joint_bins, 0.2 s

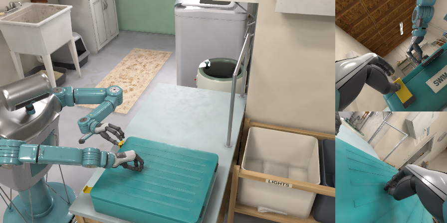R joints 152 22 -142 79 -10 13 141, 755 -95 915, 30 25 -92, 70 59 39, 0, tips 12 47 120, 23 46 124, 3 54 126. L joints 106 33 -93 134 -17 -89 91, 609 43 923, 86 -18 -47, -46 10 -88, 34, tips 15 -22 124, 21 -71 125, 4 -72 125. Torso joints 70. Base. Camera 1222 -974 1893, -28 77 -57, 95 31 -4

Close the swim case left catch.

128 128 128 128 128 128 128 0 128 128 128 128 128 128 128 128 128 128 128 128 127 128 129 128 91 128 128 128 128 128 128 128 128 128 128 128 128 128
